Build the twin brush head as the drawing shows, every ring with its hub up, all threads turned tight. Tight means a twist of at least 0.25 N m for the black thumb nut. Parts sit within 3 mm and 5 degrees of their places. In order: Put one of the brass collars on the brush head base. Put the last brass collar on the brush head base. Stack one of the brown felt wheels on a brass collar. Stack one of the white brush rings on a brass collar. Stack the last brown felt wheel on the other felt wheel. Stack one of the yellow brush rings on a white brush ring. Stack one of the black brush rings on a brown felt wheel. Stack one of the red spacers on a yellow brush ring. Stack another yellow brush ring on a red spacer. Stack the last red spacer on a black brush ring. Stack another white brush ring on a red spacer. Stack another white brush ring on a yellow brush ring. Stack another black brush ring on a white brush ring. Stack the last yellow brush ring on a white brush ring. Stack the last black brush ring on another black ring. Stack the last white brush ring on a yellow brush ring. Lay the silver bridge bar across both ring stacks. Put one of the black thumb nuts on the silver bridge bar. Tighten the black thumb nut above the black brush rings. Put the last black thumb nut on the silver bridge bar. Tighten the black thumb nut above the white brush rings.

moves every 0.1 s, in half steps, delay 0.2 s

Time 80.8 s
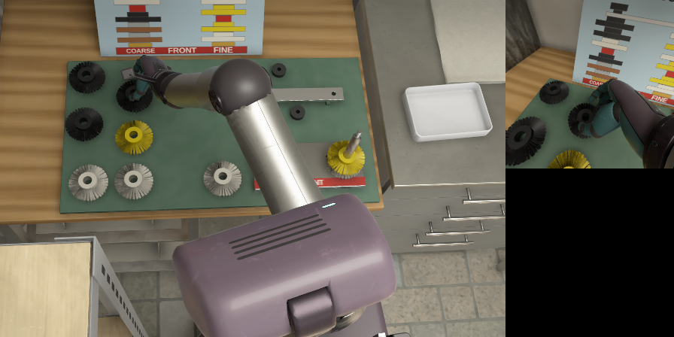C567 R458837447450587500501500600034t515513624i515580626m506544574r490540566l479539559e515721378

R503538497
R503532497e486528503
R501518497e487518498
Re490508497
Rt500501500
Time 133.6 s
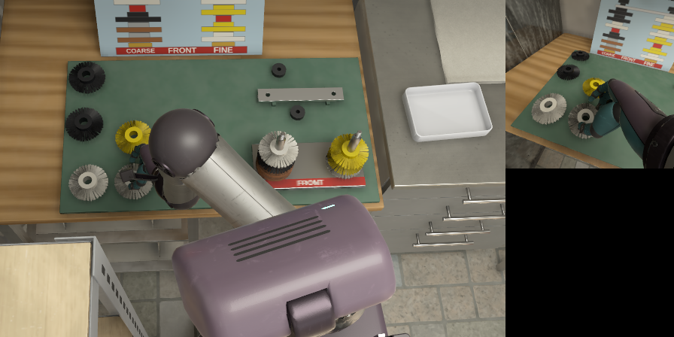C567 R461835389450587499497500600033t515514624i515579626m507544574r490541566l478538559e494706347

R501540497501500502500
R503538497
R501530497
R501518497
hold
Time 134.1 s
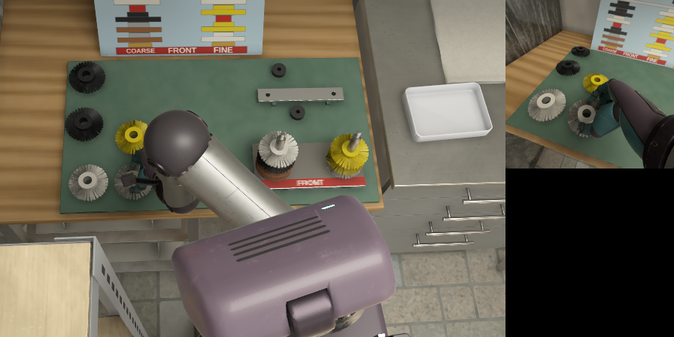C567 R460842389450587499497500600033t515514624i515579626m507544574r490541566l478538559e491712350

hold
hold
Rt500512500i500488500
hold
Rt500512500i500493500
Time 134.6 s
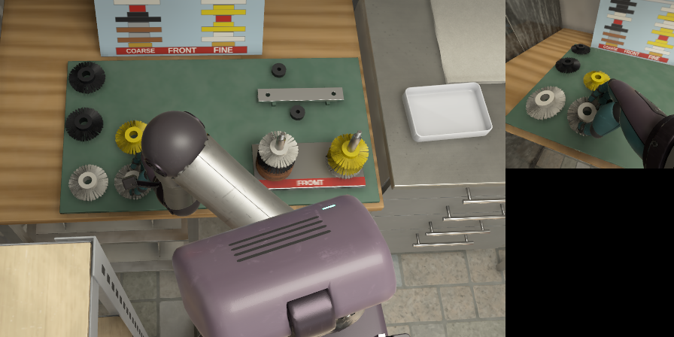C567 R460844389450586499497500600033t515514624i515579626m507544574r490541566l478538559e491715351

Rt500502499i501494498
Rt500509498i501487497m500500498r500500498l501501499
Rt500515496i502481495m500500497r500500497l501501497
R503492497t500518496i502481495m500500497
R503478497i502481495m500500497r500500497l501500497
R504452499m500500497r500500497
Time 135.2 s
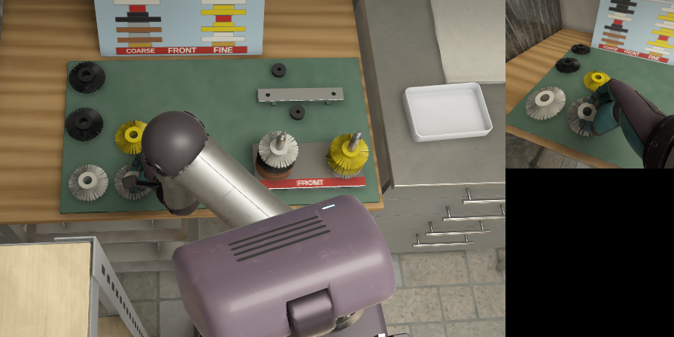C567 R460844389450586499497500600023t516520624i515571625m507544572r490541564l479539558e491715351

R506424500t502518496m500500497l500500498
R510400499500502500500m500500497r500501497l500500498
R515380499500504500500e558396446
R523370500500506500500t501517496m500500497r500501497l500501498e568390434
R532366502500508500500
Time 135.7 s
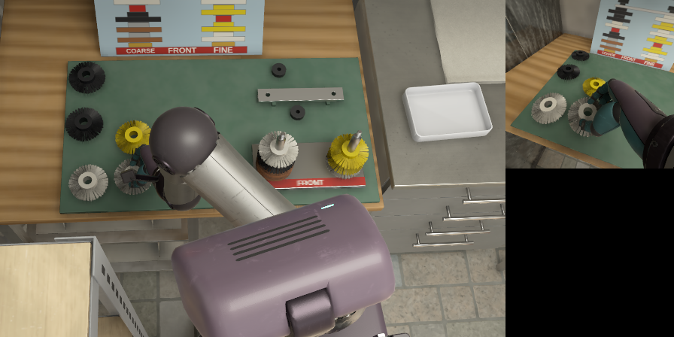C567 R461834389450586499498500600022t515520624i514571625m507544568r490541560l479539554e495704347

R545370501500512500500m500500497r500501498
R560378502500516500500m500501498l500501499
R580392504500522500500
R597408505500526500500
R612432506500532500500
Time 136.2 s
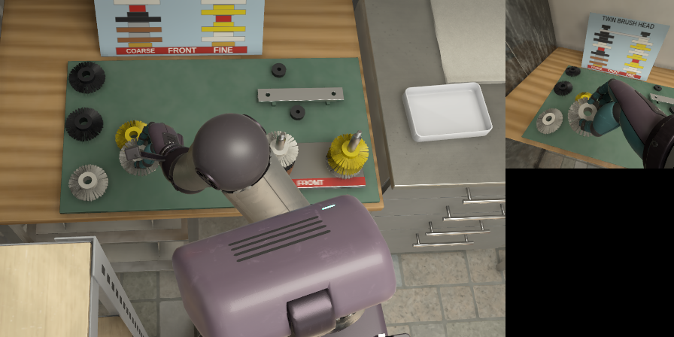C567 R468807390450587503505500600022t515520624i514571625m507544564r490542557l478541552e512682332

R625456507500536500500
R632474509500538500500
R637486510500538500500
R637490510500538500500
R639492509500540500500e533488486
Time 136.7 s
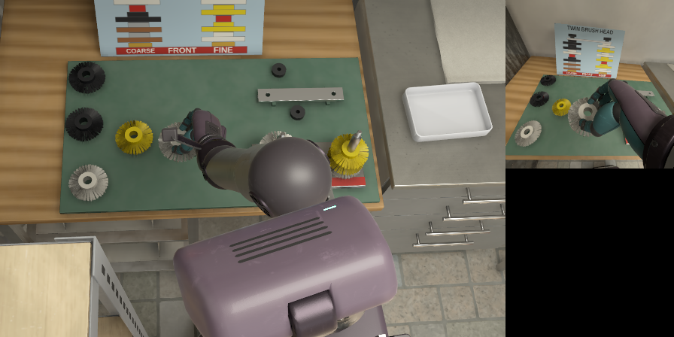C567 R491793392452586514528500596023t515520624i514571625m507545563r490542557l478541551e528672320

R637492512500540500500
R637492510500540500500
R637492512499540498500
R637490512499540498500
R637492510499538498500
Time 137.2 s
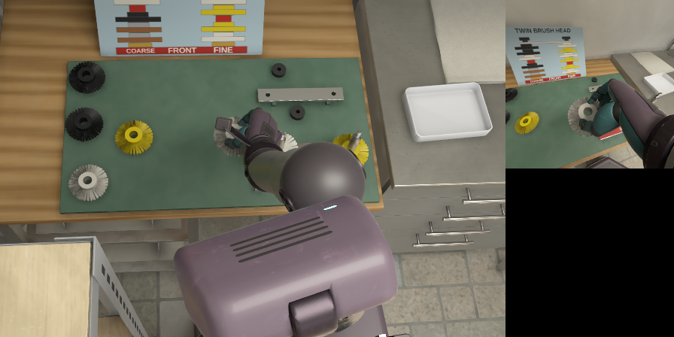C567 R520791395457586527553500585023t515520624i514571625m507545563r490542557l478541551e537669317

R637492510502538499500t499518496r500501499l500501500
R637494510502540499500
R635492510500540500500
R635494510500540500500
R635498510499540498500t502517496
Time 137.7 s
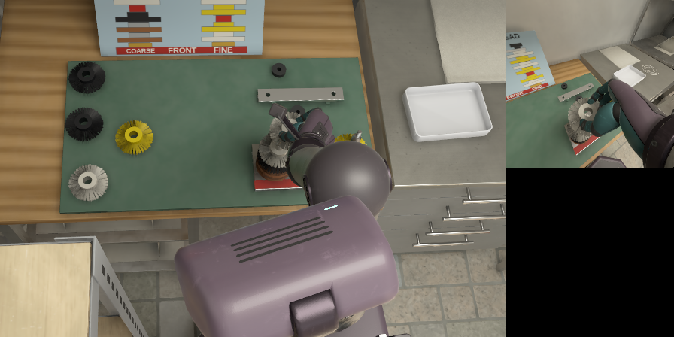C567 R552789398468586539577500564023t514521624i514571625m507545563r490543556l478542551e544668318

R629504510499538498500
R616508511499534498500
R592512508500526500500
R563516504500518500500
R537516502
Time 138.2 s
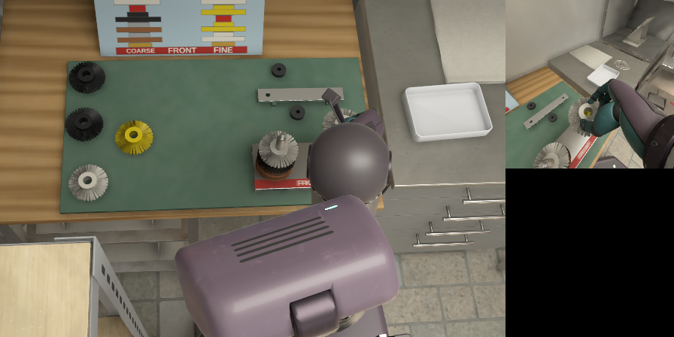C567 R577789400478587545590500543023t514521624i514571625m507545563r490543556l478542551e544669325

R517512500
R508506499502502499500
R504502499502502499500
hold
hold
